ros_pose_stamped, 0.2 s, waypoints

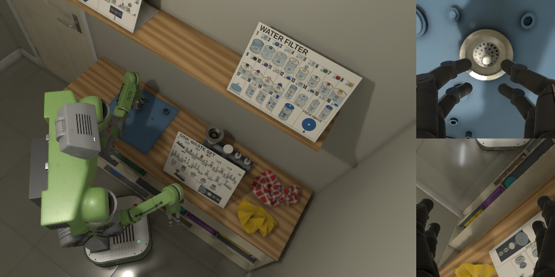R 363 -140 202, 1 0 -100, 0 100 0, 126, tips 18 -74 147, 18 74 147, -18 74 147, -18 -74 147. L 247 607 58, -1 0 -100, 95 -31 -1, 36, tips 18 26 147, 18 -26 147, -18 -26 147, -18 26 147. Base. Camera 274 -549 1775, 19 43 -88, 97 -20 12
right_pose: {position: {x: 0.3627, y: -0.1397, z: 0.2017}, orientation: {x: 0.000, y: 1.000, z: -0.001, w: 0.003}}
right_gripper: {position: 0.1261}
right_thumb: {thumb_x: 0.0184, thumb_y: -0.0738, thumb_z: 0.1467}
right_index: {index_x: 0.0184, index_y: 0.0737, index_z: 0.1467}
right_middle: {middle_x: -0.0184, middle_y: 0.0737, middle_z: 0.1467}
right_ring: {ring_x: -0.0184, ring_y: -0.0737, ring_z: 0.1467}
left_pose: {position: {x: 0.2474, y: 0.6070, z: 0.0579}, orientation: {x: -0.810, y: -0.586, z: 0.002, w: 0.002}}
left_gripper: {position: 0.0356}
left_thumb: {thumb_x: 0.0184, thumb_y: 0.0261, thumb_z: 0.1467}
left_index: {index_x: 0.0184, index_y: -0.0255, index_z: 0.1465}
left_middle: {middle_x: -0.0184, middle_y: -0.0259, middle_z: 0.1468}
left_ring: {ring_x: -0.0184, ring_y: 0.0259, ring_z: 0.1465}
base: {forward: 0.0000, left: 0.0000, turn_left: 0.000}

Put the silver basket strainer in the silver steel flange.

right_pose: {position: {x: 0.3627, y: -0.1397, z: 0.2017}, orientation: {x: 0.000, y: 1.000, z: 0.000, w: 0.002}}
right_index: {index_x: 0.0184, index_y: 0.0736, index_z: 0.1467}
right_middle: {middle_x: -0.0184, middle_y: 0.0736, middle_z: 0.1467}
left_pose: {position: {x: 0.2473, y: 0.6059, z: 0.0504}, orientation: {x: -0.810, y: -0.586, z: 0.002, w: 0.003}}
left_gripper: {position: 0.0268}
left_thumb: {thumb_x: 0.0184, thumb_y: 0.0211, thumb_z: 0.1467}
left_index: {index_x: 0.0184, index_y: -0.0205, index_z: 0.1465}
left_middle: {middle_x: -0.0184, middle_y: -0.0209, middle_z: 0.1468}
left_ring: {ring_x: -0.0184, ring_y: 0.0209, ring_z: 0.1465}
base: {forward: -0.0001, left: 0.0001, turn_left: 0.000}
